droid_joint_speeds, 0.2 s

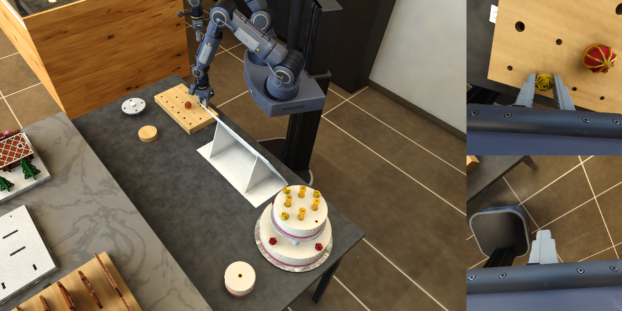R joints 23 20 -12 112 -20 39 -19, 353 -419 203, 0 0 -100, 0 -100 0, 0. L joints -41 71 -17 99 -1 23 77, 401 -27 54, 0 0 -100, 66 -75 0, 26. Torso joints 587. Base. Camera 567 1359 1235, -15 -65 -75, -97 22 0

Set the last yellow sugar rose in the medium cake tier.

[0.00, 0.00, 0.00, 0.00, 0.00, 0.00, 0.00, 1.00, 0.00, 0.00, 0.00, 0.00, 0.00, 0.01, 0.00, 0.82, 0.000, 0.000, 0.000, 0.00]
